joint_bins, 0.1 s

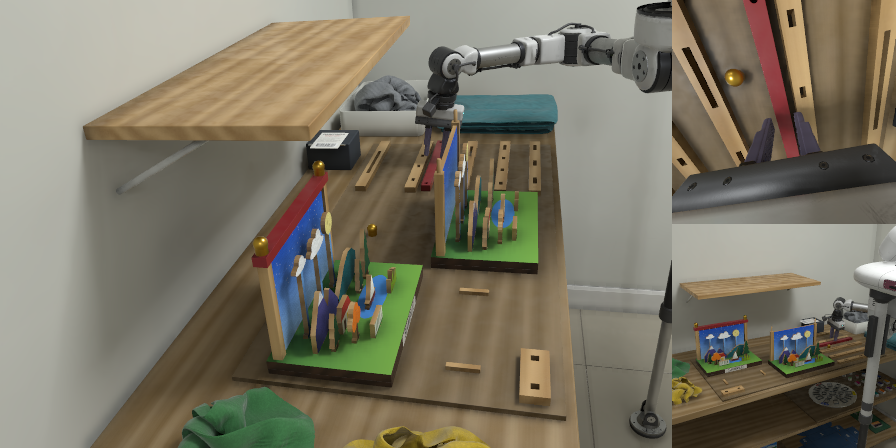R joints 70 84 -89 111 -100 87 -51, 721 -112 52, 14 1 -99, 99 4 14, 29. Torso joints 629. Base. Camera 466 1376 635, 30 -84 -45, -95 -29 -9

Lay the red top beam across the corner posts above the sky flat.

128 126 127 128 126 127 128 67 128 128 128 128
